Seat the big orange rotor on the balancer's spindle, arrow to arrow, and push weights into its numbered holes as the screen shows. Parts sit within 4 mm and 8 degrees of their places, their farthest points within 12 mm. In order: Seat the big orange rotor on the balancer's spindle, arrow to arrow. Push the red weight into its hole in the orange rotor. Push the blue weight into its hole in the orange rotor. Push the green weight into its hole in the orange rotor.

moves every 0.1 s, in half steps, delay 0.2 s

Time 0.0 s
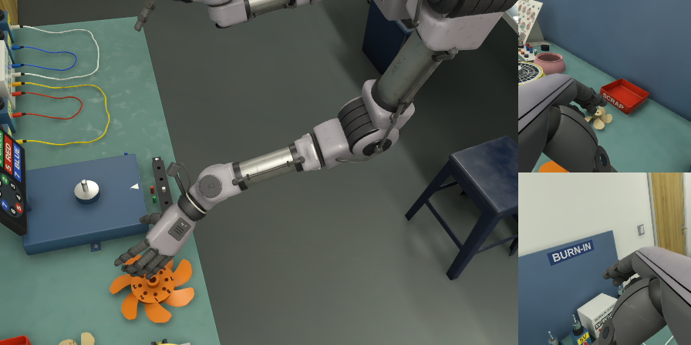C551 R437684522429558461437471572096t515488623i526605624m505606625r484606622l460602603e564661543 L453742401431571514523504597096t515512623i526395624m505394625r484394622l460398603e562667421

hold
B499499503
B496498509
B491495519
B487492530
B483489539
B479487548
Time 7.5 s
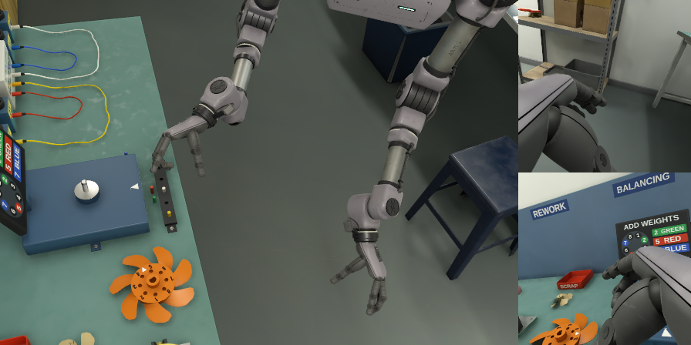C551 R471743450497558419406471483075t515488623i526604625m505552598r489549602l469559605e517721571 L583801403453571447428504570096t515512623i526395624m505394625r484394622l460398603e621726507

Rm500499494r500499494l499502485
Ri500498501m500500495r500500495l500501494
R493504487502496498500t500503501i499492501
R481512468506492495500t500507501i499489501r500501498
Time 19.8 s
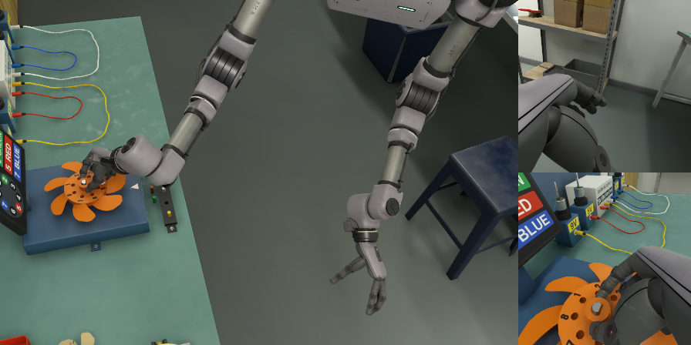C551 R415764454449581471465511593013t513527624i522566625m505545563r488543555l472540551e496715509 L583801403453571447428504570096t515512623i526395624m505394625r484394622l460398603e621726508

Ri500500499
Rt499497500i500502500
Rt499496500i500504500
Rt499495499
R500502500i500504500
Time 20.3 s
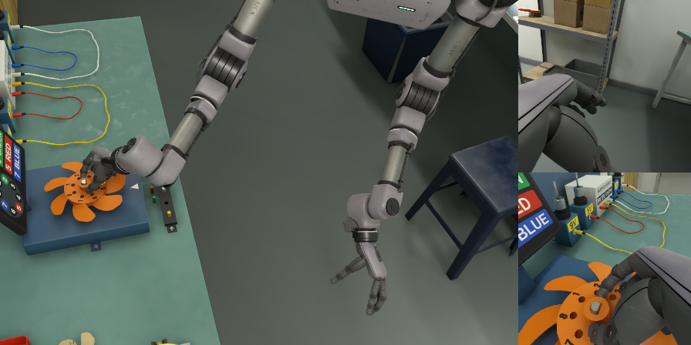C551 R415765454449581471465511593017t514524624i522568625m505545563r488543555l472540551e496715509 L583801403453571447428504570096t515512623i526395624m505394625r484394622l460398603e621726508

R500500500t500498500
Rt500501501
Ri500502501
hold
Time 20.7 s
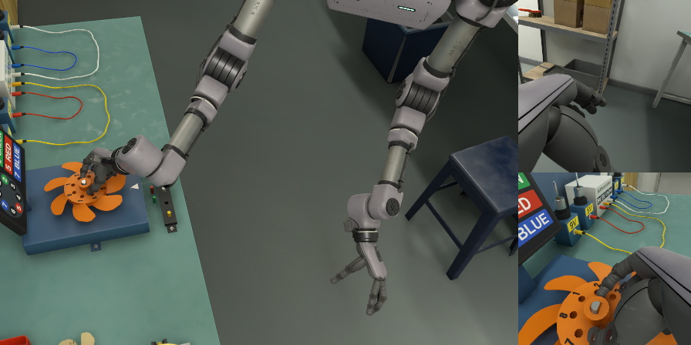C551 R415765454449581471465511593023t513520623i523571625m505545563r488543555l472540551e496715509 L583801403453571447428504570096t515512623i526395624m505394625r484394622l460398603e621726508

Rt500501500
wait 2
R509482507500498500500i500501500
R525464516500494498500t502501501i500500501m500499512r501497511l501497509
R554466531500490498500t502504500i500496500
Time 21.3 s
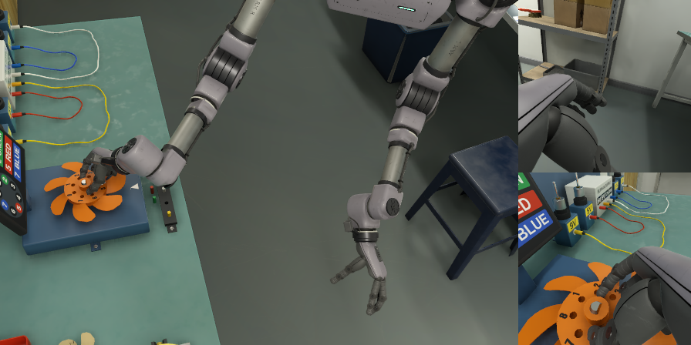C551 R415764454449581471465511593021t513522624i523572625m505545563r488543555l472540551e496715509 L583801403453571447428504570096t515512623i526395624m505394625r484394622l460398603e621726508

R581484543498484498500t501504500i499492500m500500509
R598502553498480496500t500505500i499494500r500500502
R600514555498478496500i500495500
R598522553498478496500t500503500i500496500
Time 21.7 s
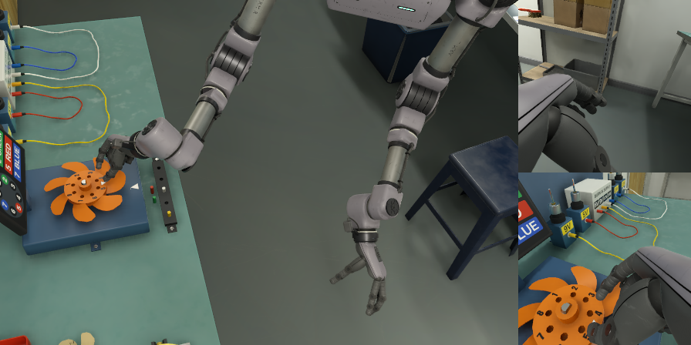C551 R428759461453582466457512589015t515525624i522567626m505544574r489540566l473537560e500721522 L583801403453571447428504570096t515512623i526395624m505394625r484394622l460398603e621726507

R596530548498478496500t500500499i500498500
R593542544498478496500t500506499i499493498m500500499r500500499l500501499
R583548539498482498500t500500501i500499500m500499500r500500501
R556548523498486498500t500499501i500499500r500500501
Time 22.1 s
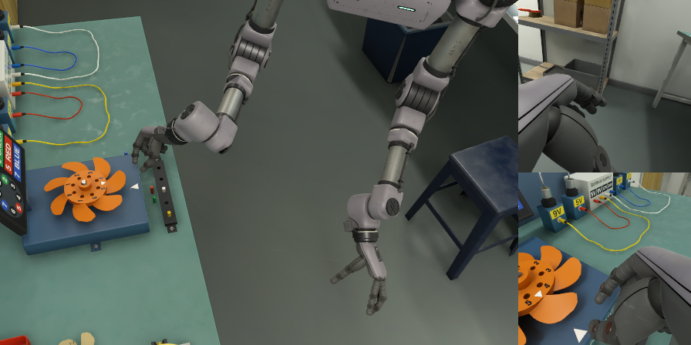C551 R448763471461583459444514581010t515528624i522562626m505544574r489540566l473537560e513726541 L583801403453571447428504570096t515512623i526395624m505394625r484394622l460398603e621726507

R528542506500492498500t501504499i500496499m500500499r500500499l500500499
R508526499t500501500i500502500m500501500r500500499l500500501
R502508498500498500500t500501500
Rm500500501r500500501
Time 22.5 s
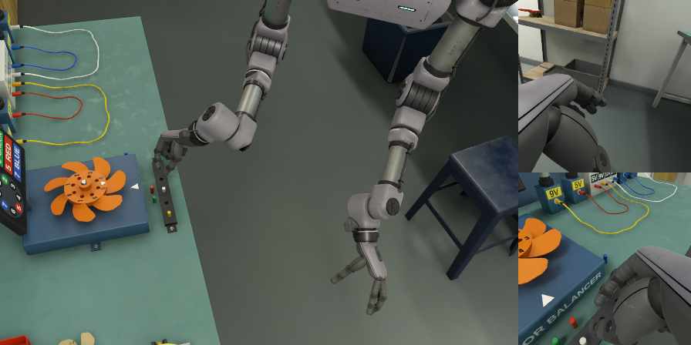C551 R458773475466583456437515576004t515532624i521558625m505543574r489540566l473538559e525727550 L583801403453571447428504570096t515512623i526395624m505394625r484394622l460398603e621726508

hold
R498502498
R491514489
R482528476
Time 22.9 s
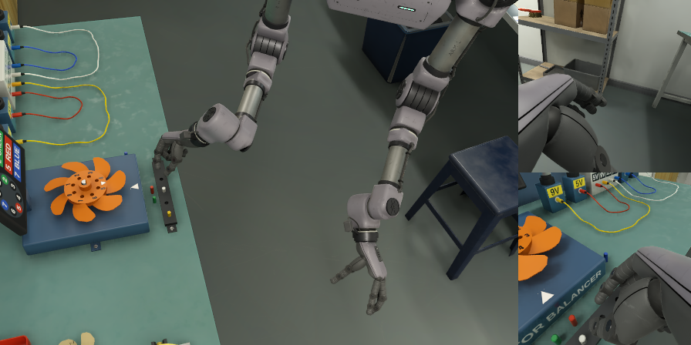C551 R459773475466583455437515576007t515531624i522562625m505544575r489540566l473538560e525727550 L583801403453571447428504570096t515512623i526395624m505394625r484394622l460398603e621726507

R477534470
R477536468
R482528476
R487518485t500502500i500499500
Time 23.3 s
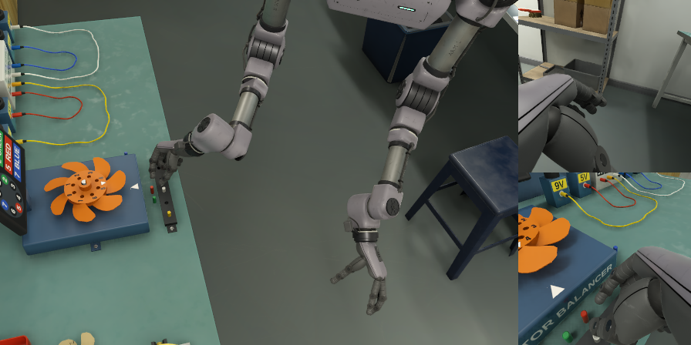C551 R455779470466583455437515576007t515531624i522562625m505544575r489540566l473538560e523727546 L583801403453571447428504570096t515512623i526395624m505394625r484394622l460398603e621726508

R493510491t500505500i500496500
hold
Rt500505500i500495500
Rt500504500i500495500
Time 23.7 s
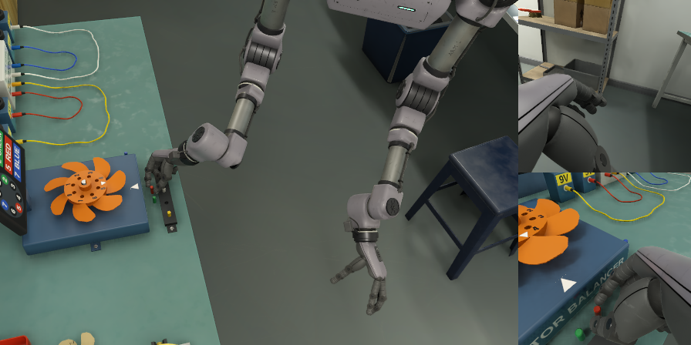C551 R452782467466583455437515576003t515534624i522560625m505544575r489540566l473538560e521727541 L583801403453571447428504570096t515512623i526395624m505394625r484394622l460398603e621726508

Rt500504500i500495500
Rt500502499i500498499
Rt501506497i500494497m500500498r500500498l500500498
Rt501511496i499490495m500500497r500500497
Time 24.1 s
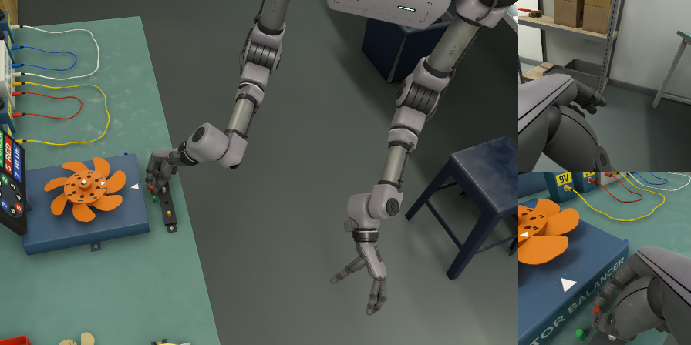C551 R453782467466583455437515576000t515537625i521557626m505544575r489540566l473538560e521727541 L583801403453571447428504570096t515512623i526395624m505394625r484394622l460398603e621726507

R500498500m500500497r500500497l500500497
R500486500t502510497m500500497r500500497
R498472500m500500497r500500497l500500498
R496450498500506500500m500500497r500500497l500500498
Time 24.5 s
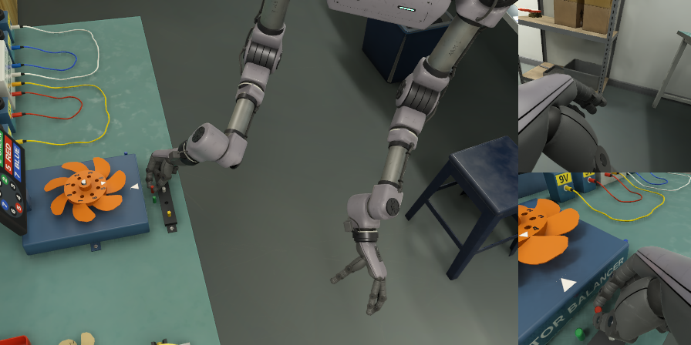C551 R453782467466583455437515576000t514538624i521556625m505544572r489540563l473538557e521727541 L583801403453571447428504570096t515512623i526395624m505394625r484394622l460398603e621726507

R490432495498512498500m500500497r500500497l500500498
R479418486498520498500
R466414481498524498500t504510497m500500497r500501497l500501498
R446420471498526498500
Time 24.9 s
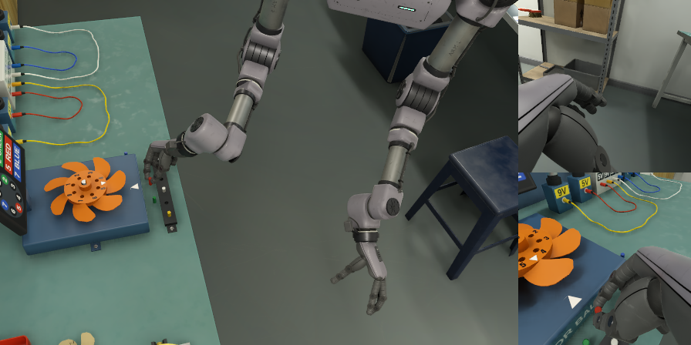C551 R451771467465583456441517579000t514538624i521556625m505544568r489540559l473538555e520727541 L583801403453571447428504570096t515512623i526395624m505394625r484394622l460398603e621726508

R431434466498526498500m500500497l500501498
R417460461500526500500r500501499l500501498
R413480460500526500500
R421502463498522500500m500501499r500501499
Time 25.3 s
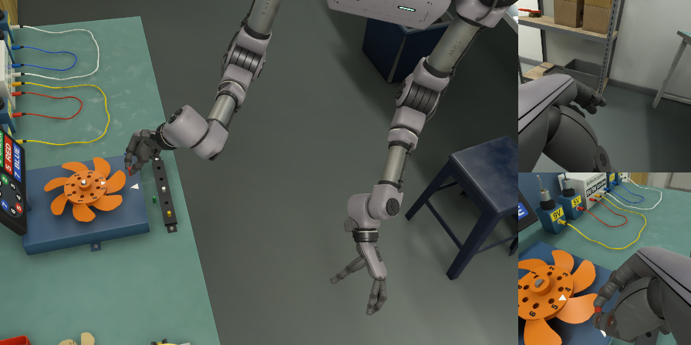C551 R439756461458583462457518588000t514538624i521556625m505544564r488541557l472539553e509725530 L583801403453571447428504570096t515512623i526395624m505394625r484394622l460398603e621726508

R434516470498516498500
R461526483500510498500
R481526490
R496518498
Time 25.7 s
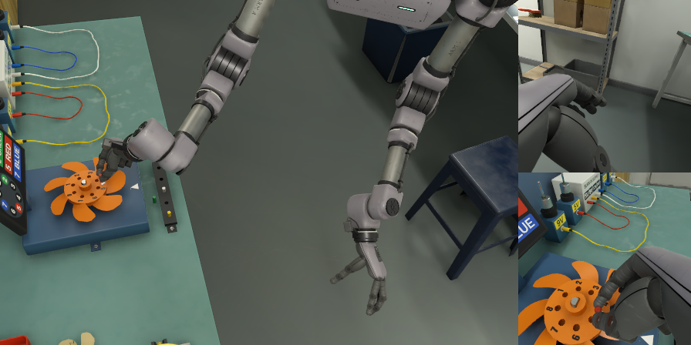C551 R424757454454583468470519593000t514538624i521556625m505545563r488542556l472540551e498718515 L583801403453571447428504570096t515512623i526395624m505394625r484394622l460398603e621726507

R500508500
hold
hold
R500502498t504512496i499489496r500501500
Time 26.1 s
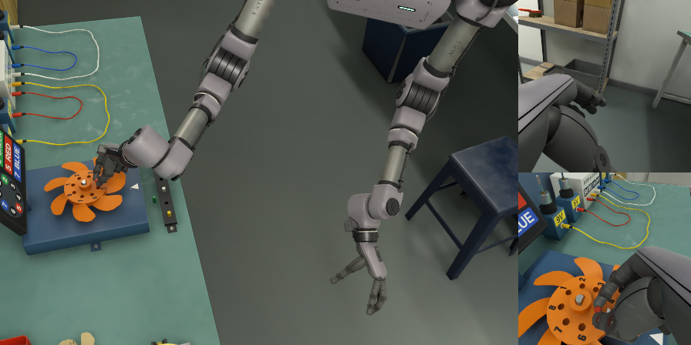C551 R423760454454583469471519594000t514538624i521556625m505545563r488542556l472540551e497717512 L583801403453571447428504570096t515512623i526395624m505394625r484394622l460398603e621726508

R498504498t504515494i499486494
R498504498i499485494
R498506500t504515494
R500510500l500501499
R502512500
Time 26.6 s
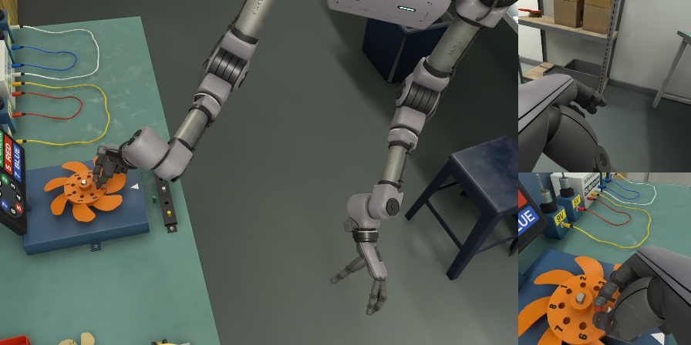C551 R422761453454583469471519594000t514539623i521556625m505545563r488543556l472540551e497717511 L583801403453571447428504570096t515512623i526395624m505394625r484394622l460398603e621726507

hold
R504508502500500500500
hold
hold
